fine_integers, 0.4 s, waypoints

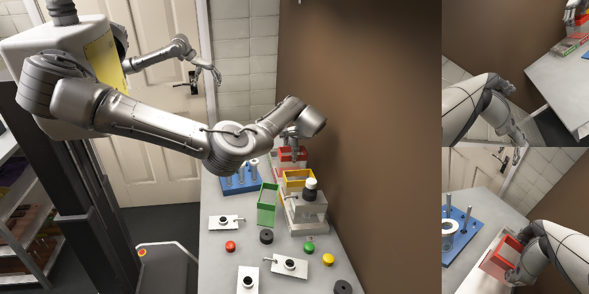R 683 72 979, -1 3 -100, -2 100 3, 53, tips 13 15 134, 25 84 135, 7 84 135, -11 84 132. L 368 566 1086, 0 0 -100, -100 0 0, 104, tips 9 10 133, 25 -112 135, 7 -113 135, -11 -113 131. Base. Camera 431 -769 1615, -1 82 -57, 100 -3 -7
68303,7188,97911,251,-31355,-416,5265,1273,1492,13405,2528,8365,13507,653,8389,13527,-1113,8417,13167,36793,56564,108587,22193,-22194,-1,10370,877,991,13309,2491,-11246,13485,652,-11257,13531,-1134,-11322,13129,0,0,0

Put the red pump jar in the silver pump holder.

68044,7445,97592,248,-31557,-11,3794,1173,3794,13005,2381,7164,13327,673,7544,13328,-1099,8089,13153,36792,56554,108594,22203,-22205,4,10370,877,991,13309,2491,-11246,13485,652,-11256,13531,-1134,-11322,13130,-58,-3,-6
